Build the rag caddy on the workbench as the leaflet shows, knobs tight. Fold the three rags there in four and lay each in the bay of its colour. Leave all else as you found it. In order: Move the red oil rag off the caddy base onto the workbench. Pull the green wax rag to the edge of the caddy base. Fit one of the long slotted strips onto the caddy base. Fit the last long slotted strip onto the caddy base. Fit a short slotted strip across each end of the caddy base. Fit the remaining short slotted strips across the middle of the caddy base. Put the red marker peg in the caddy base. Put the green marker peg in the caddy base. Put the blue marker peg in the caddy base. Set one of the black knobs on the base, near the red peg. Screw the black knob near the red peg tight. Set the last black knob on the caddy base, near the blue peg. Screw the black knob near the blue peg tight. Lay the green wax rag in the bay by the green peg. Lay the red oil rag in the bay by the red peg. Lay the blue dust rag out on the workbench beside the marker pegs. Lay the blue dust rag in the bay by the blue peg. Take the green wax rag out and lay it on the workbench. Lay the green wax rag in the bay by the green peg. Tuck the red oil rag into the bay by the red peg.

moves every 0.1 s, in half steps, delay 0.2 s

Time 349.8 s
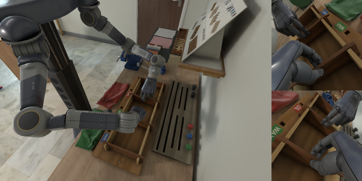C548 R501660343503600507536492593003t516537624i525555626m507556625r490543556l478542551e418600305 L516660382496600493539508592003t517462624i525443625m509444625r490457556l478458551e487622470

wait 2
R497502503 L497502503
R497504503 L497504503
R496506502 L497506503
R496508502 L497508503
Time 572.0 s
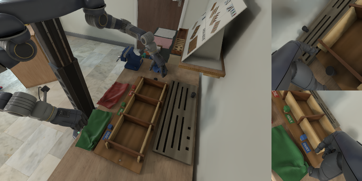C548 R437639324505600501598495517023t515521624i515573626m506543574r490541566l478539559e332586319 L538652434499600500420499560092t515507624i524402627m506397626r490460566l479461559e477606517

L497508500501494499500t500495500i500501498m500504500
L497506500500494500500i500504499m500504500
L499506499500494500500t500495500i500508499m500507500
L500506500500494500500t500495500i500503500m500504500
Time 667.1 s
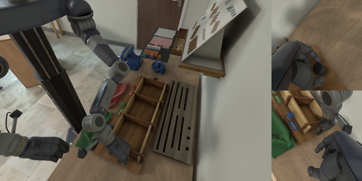C548 R426639294505600501598495517023t515521624i515573626m506543574r490541566l478539559e321586290 L484667296500600500414500551020t511477624i519430625m507455569r491459562l478460556e478612387

Lt499500500i501500500
Lt500499500i499500500m500501503r500500502l500500501
Lt501500500i498500500m499501505l501501503
Lr499500502
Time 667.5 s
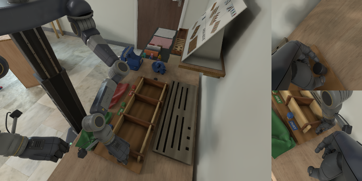C548 R426639294505600501598495517023t515521624i515573626m506543574r490541566l478539559e321586290 L484667296500600500414500551020t513478624i518429625m507456570r491459563l478460557e478612387

Lt501495500i499503500m500500502r500501502
Lr500501502
Lt500495500i500504500
Lt500501500i500503500
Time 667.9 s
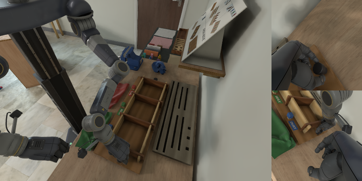C548 R426639294505600501598495517023t515521624i515573626m506543574r490541566l478539559e321586290 L484667296500600500414500551016t515475624i515430625m506456574r490460565l479461559e478612387

Lt500501500i500503500
L500498503t500496499i500501500
Lt501490498i501506498m500500498r500500498l500499499
Lt501485497i501512497m500500497r500500497l501500497
Li501513497m500500497l501500497
Lt501486496m500500497r500500497l501500497
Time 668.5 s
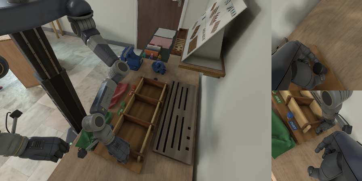C548 R426639294505600501598495517023t515521624i515573626m506543574r490541566l478539559e321586290 L484667296500600500414500551013t515473624i515433625m507456572r490460564l479461558e478612387

Lm500500497r500500497
Lm500500497r500500497l500500498
Lm500500497r500500497l500500498
hold
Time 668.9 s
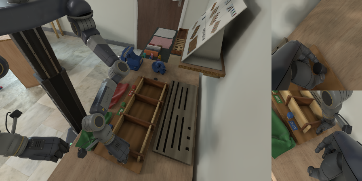C548 R426639294505600501598495517023t515521624i515573626m506543574r490541566l478539559e321586290 L484667296500600500414500551013t515473624i515433625m507456569r491460561l479461555e478612387

Lm500500497r500499497l500499498
hold
Lm500500497r499499498
hold
Lm500499498r499499499l500499499
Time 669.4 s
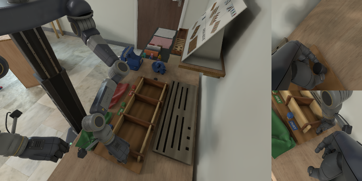C548 R426639294505600501598495517023t515521624i515573626m506543574r490541566l478539559e321586290 L484667296500600500414500551013t515473624i515433625m507456564r490459557l479460552e478612387

hold
hold
Lr500498499l500499500
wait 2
Lt500492498i501507498m500500501r500501501l500501501
Lt500504500i500496500m500500502r500502502l500501502
Lt500505500i500495500m500500503r500501503
Ll501500502
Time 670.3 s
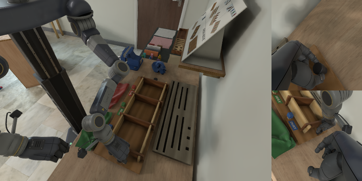C548 R426639294505600501598495517023t515521624i515573626m506543574r490541566l478539559e321586290 L484667296500600500414500551015t515474624i515432625m507455563r490458557l478459552e478612387

Lm500500502r500500502
Lm500501502l501500502
Lt500498500i500502500r500501502
Lt501493499i501507499m500500502
Lt501485497i502514497
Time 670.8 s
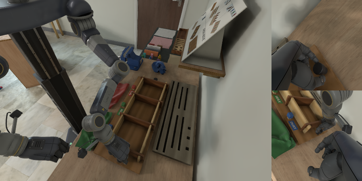C548 R426639294505600501598495517023t515521624i515573626m506543574r490541566l478539559e321586290 L484667296500600500414500551019t515477624i515429625m507456567r490459560l479459555e478612387

Lt501482496i502517496
Lt497483496i502517496l500501501
Li503516496
Lt497483496i504517495r500500501
Lt497482496i505517495m500500501
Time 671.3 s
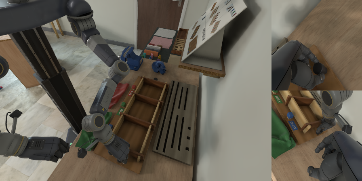C548 R426639294505600501598495517023t515521624i515573626m506543574r490541566l478539559e321586290 L484667296500600500414500551013t514472624i515434625m507456568r490459561l478460556e478612387

Lt496481496i504518495
Lt496480496i504518495
Lt495479496i502519495
Lt496478495i501519494
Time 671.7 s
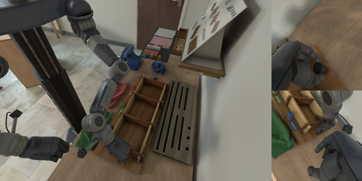C548 R426639295505600501598495517023t515521624i515573626m506543574r490541566l478539559e321586290 L484666296500600500414500550011t513472625i522435626m507456569r490459562l478460556e478611387

Lt497479495i498518494
Lt489496498i504501500
Lt488499499i505496501
Lt489500498i505495500
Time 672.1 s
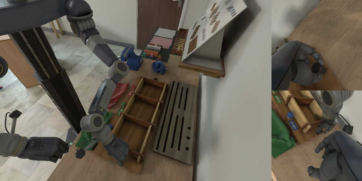C548 R425639294505600501598495517023t515521624i515573626m506543574r490541566l478539559e321586290 L482666295500600500414500551005t507469626i528442625m507456569r490459562l478460556e478611387

Lt499503499i500494500
L497496503t508507500i492492500
Lt514508500i486492500
Lt514506500i486495500
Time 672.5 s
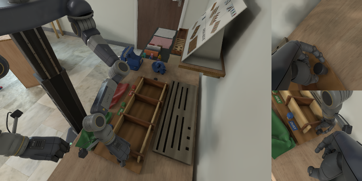C548 R426639295505600501598495518023t515521624i515573626m506543574r490541566l478539559e321586290 L484667296500600500414500551009t499470624i531436625m507456569r490459562l478460556e478612387

Lt510499499i492502499
Lt505489498i498511498
Lt502482496i501517496
Lt498483496i502517496
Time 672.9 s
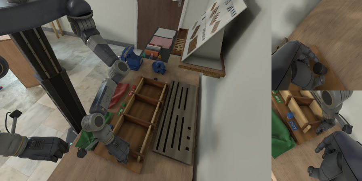C548 R426639294505600501598495517023t515521624i515573626m506543574r490541566l478539559e321586290 L484666296500600500414500551014t515473624i516432624m507456569r490459562l478460556e478611387

Lt497484496
Lt497484496i503517496
Lt497483496i504517495
Lt497482496i505518495
Lt496480496i505518495
Lt495479496i503519495
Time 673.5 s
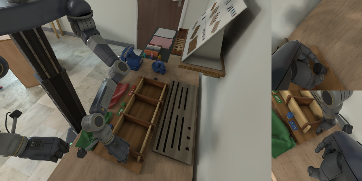C548 R426639294505600501598495517023t515521624i515573626m506543574r490541566l478539559e321586290 L484666296500600500414500550012t514472625i518434625m507456569r490459562l478460556e478611387

Li501519495
Lt496479495i499519494
Lt489495498i504503499
Lt488498499i505498500
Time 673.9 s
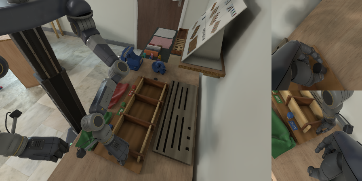C548 R426639294505600501598495517023t515521624i515573626m506543574r490541566l478539559e321586290 L483666296500600500414500551007t510470626i526439626m507456569r490459562l478460556e478611387

Lt488499498i505495500
L506500505t496501499i502495500
Lt505506499i495493500
Lt512509500i488492500
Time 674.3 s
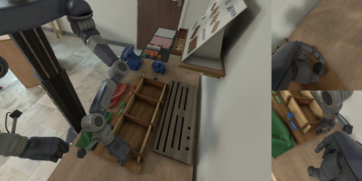C548 R426639294505600501598495517023t515521624i515573626m506543574r490541566l478539559e321586290 L484667296500600500414500550006t497468624i532438625m507456569r490459562l478460556e478612387

Lt515507500i485494500
Lt511502500i489499500
Lt506493499i495507499
Lt503485497i500515497
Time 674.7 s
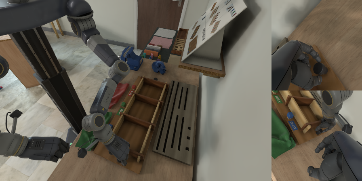C548 R426639294505600501598495517023t515521624i515573626m506543574r490541566l478539559e321586290 L484666296500600500414500551018t511476624i518429625m507456569r490459562l478460556e478611387

Lt502482496i502517496
Lt498484496i503517496
Lt497484496
L500498503t497483496i504517495
Lt497482495i505517494
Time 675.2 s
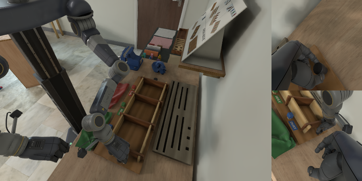C548 R426639294505600501598495517023t515521624i515573626m506543574r490541566l478539559e321586290 L484666296500600500414500551012t513472624i516434625m507456569r490459562l478460556e478611387

Lt496481495
Lt496480496i503518495
Lt496479496i502518495
Lt496478496i501519495
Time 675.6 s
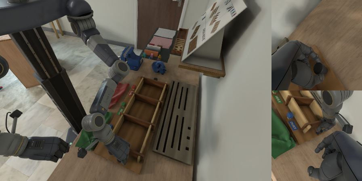C548 R426639294505600501598495517023t515521624i515573626m506543574r490541566l478539559e321586290 L484666296500600500414500550011t512472625i522435625m507456569r490459562l478460556e478611387

hold
Lt489496498i503500500
Lt488499498i505495500
Lt490500498i504494500
